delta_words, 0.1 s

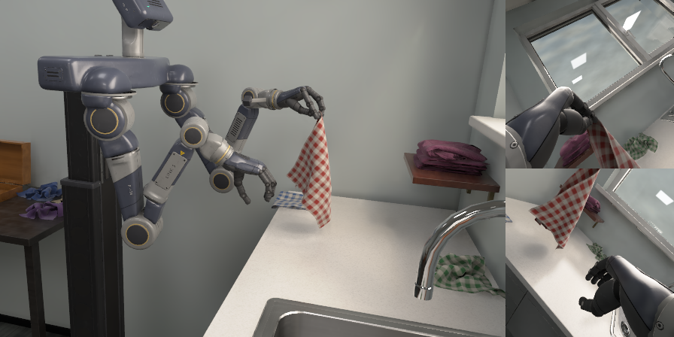R 29 370 1113, 26 96 3, 96 -26 8, 35, tips 15 22 124, 21 72 125, 4 72 125, -13 72 121, -28 74 109. L 192 171 1286, 65 57 -49, -46 82 34, 0, tips 12 -50 122, 21 -45 124, 3 -54 125, -12 -46 119, -28 -49 109. Base. Camera 1442, 1 25 97, 100 -5 0

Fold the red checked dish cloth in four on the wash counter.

R right 0t500500500i500500500m500500500r500499500l500499501 L right 5 up 9 tipaway 0t508469481i497519490m502510495r500499500l500499500
